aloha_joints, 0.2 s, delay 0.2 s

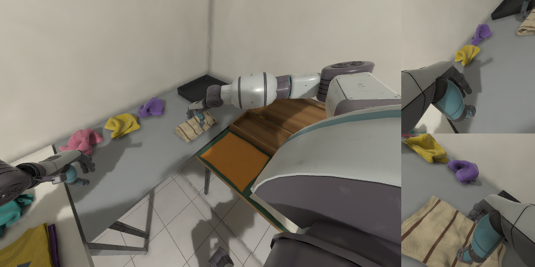R joints 73 81 -68 111 49 -43 46, 649 -477 829, 0 0 -100, 100 -1 0, 71, tips 22 10 153, 30 103 154, 6 100 154. L joints 96 53 -82 123 50 -62 45, 650 95 922, 1 0 -100, -86 50 -1, 30, tips 21 -33 153, 30 -83 155, 6 -83 155. Torso joints 452. Base. Head -45 48. Camera 186 -55 1407, 47 -47 -74, -71 -71 0
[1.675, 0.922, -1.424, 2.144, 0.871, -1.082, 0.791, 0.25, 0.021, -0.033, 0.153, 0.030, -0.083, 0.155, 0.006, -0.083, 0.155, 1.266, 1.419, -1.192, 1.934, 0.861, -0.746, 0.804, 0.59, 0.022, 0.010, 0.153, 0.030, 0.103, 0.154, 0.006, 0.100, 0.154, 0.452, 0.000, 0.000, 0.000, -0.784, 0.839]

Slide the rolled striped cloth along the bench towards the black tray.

[1.675, 0.922, -1.424, 2.143, 0.871, -1.082, 0.791, 0.25, 0.021, -0.033, 0.153, 0.030, -0.083, 0.155, 0.006, -0.083, 0.154, 1.266, 1.418, -1.192, 1.933, 0.862, -0.746, 0.804, 0.43, 0.022, 0.019, 0.153, 0.030, 0.096, 0.154, 0.006, 0.097, 0.154, 0.452, 0.000, 0.000, 0.000, -0.783, 0.839]
